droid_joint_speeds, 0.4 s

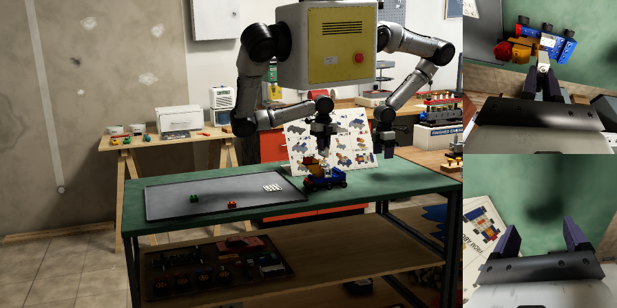R joints 18 82 -91 125 24 -46 -6, 141 -400 923, 0 0 -100, -98 18 0, 76. L joints 38 0 -102 115 38 -103 107, 148 -94 997, 0 1 -100, -13 -99 -1, 15. Torso joints 564. Camera -1247 892 1436, 89 -37 -26, -40 -92 -6

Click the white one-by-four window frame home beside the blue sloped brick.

[0.00, 0.00, 0.00, 0.00, 0.00, 0.00, 0.00, 0.19, -0.08, -0.22, -0.13, -0.56, -0.09, 0.32, -0.24, 1.00, 0.000]
